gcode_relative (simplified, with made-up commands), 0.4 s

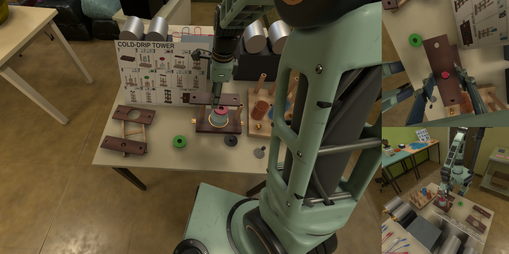R 423 206 194, 0 0 -100, 97 25 0, 58. Base. Camera -16 156 696, 49 16 -86, 32 -95 0

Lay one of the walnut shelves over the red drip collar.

G91 G1 X16.6 Y-28.0 Z-20.0 A0.0 B0.0 C0.2 S48.3
